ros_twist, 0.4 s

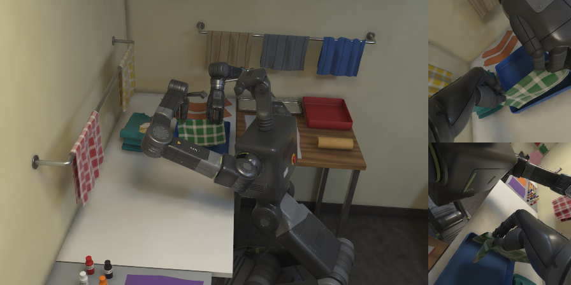R 297 -118 218, 0 0 -100, -37 93 0, 0, tips 13 37 125, 24 49 125, 5 52 126, -13 49 122, -28 49 109. L 440 -60 218, 0 0 -100, -37 93 0, 1, tips 15 -36 126, 20 -51 126, 4 -52 126, -12 -47 122, -28 -49 109. Base. Camera -366 1486 1246, 33 -77 -55, -91 -42 4

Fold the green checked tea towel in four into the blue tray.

right_twist: {linear: {x: 0.047, y: -0.123, z: -0.001}, angular: {x: 0.00, y: 0.00, z: 0.00}}
right_gripper: {position: 0.000}
right_thumb: {thumb_x: 0.000, thumb_y: 0.000, thumb_z: 0.000}
right_index: {index_x: 0.000, index_y: 0.000, index_z: 0.000}
right_middle: {middle_x: 0.000, middle_y: 0.000, middle_z: 0.000}
right_ring: {ring_x: 0.000, ring_y: 0.000, ring_z: 0.000}
right_little: {little_x: 0.000, little_y: 0.000, little_z: 0.000}
left_twist: {linear: {x: 0.047, y: -0.124, z: -0.003}, angular: {x: 0.00, y: 0.00, z: 0.00}}
left_gripper: {position: 0.000}
left_thumb: {thumb_x: 0.000, thumb_y: 0.000, thumb_z: 0.000}
left_index: {index_x: 0.000, index_y: 0.000, index_z: 0.000}
left_middle: {middle_x: 0.000, middle_y: 0.000, middle_z: 0.000}
left_ring: {ring_x: 0.000, ring_y: 0.000, ring_z: 0.000}
left_little: {little_x: 0.000, little_y: 0.000, little_z: 0.000}
cmd_vel: {linear: {x: 0.000, y: 0.000}, angular: {z: 0.000}}
